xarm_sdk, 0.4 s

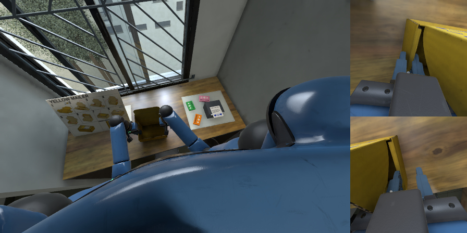R 402 -67 73, 0 1 -100, -13 -99 -1, 32. L 433 140 51, -3 -27 -96, -13 -95 28, 13. Base. Camera 88 -19 865, 42 -14 -89, -31 -95 0
right.set_servo_cartesian([401.6, -67.2, 72.8, -179.4, -0.2, -7.3])
right.set_gripper_position(286)
left.set_servo_cartesian([432.8, 139.7, 51.1, 164.0, -0.2, -7.7])
left.set_gripper_position(120)
base.move(0.0, 0.0, 0.0)

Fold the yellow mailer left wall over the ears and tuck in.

right.set_servo_cartesian([402.1, -67.8, 67.3, -179.9, -0.3, -7.5])
right.set_gripper_position(288)
left.set_servo_cartesian([432.5, 137.6, 46.8, 178.0, 0.0, -7.7])
left.set_gripper_position(56)
base.move(0.0, -0.1, 0.0)
